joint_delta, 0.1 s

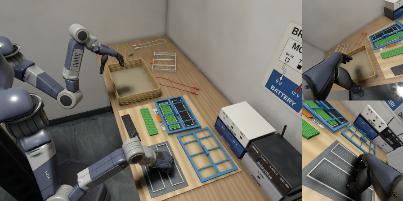R joints 90 42 -69 99 39 -73 5, 452 -454 8, 0 0 -100, 97 -26 0, 17, tips 18 24 107, 17 68 108, 6 44 69, -10 40 61, -21 40 55. L joints -49 65 23 99 -45 -116 -4, 487 23 246, 0 0 -100, -100 0 0, 96, tips 15 12 123, 21 -106 124, 4 -106 125, -13 -107 122, -28 -104 102. Torso joints 505. Base. Camera 175 -790 804, 41 61 -68, 83 -56 0

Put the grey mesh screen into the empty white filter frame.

R500501501500501499500485t499505498i501492497m500500498r500500498l500500498
